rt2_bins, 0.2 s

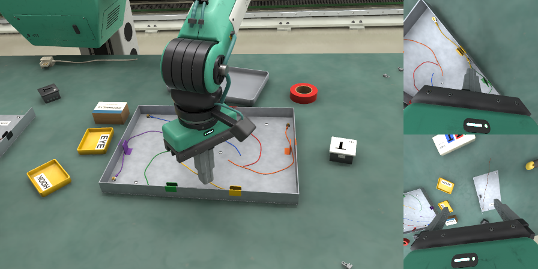R 567 113 219, 0 0 -100, 0 -100 0, 110. L 570 547 40, 1 1 -100, 74 -68 0, 0. Camera 1012 694 490, -75 -25 -61, -25 96 -8

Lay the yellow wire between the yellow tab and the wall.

0 128 128 128 128 128 128 0 126 126 119 128 128 145 255
